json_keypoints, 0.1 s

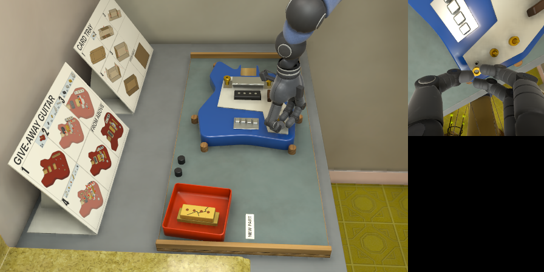R 650 -205 78, -1 0 -100, -39 -92 0, 3, tips 0 -16 159, 15 16 161, -15 5 159. Base. Camera 490 762 911, 29 -68 -67, -93 -35 -5
{"arm": {"points": [651.2, -205.1, 197.7, 654.5, -194.1, 77.7, 645.5, -215.6, 77.7], "thumb": [0.0, -15.7, 159.1], "index": [15.2, 15.7, 160.9], "middle": [-15.2, 4.6, 158.6]}, "base": [0.0, 0.0, 0.000]}

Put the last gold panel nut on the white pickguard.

{"arm": {"points": [654.2, -206.1, 195.4, 656.9, -196.7, 75.4, 649.2, -215.1, 75.4], "thumb": [0.0, -10.9, 156.7], "index": [15.2, 9.2, 157.6], "middle": [-15.2, 4.7, 158.7]}, "base": [0.1, 0.0, 0.000]}
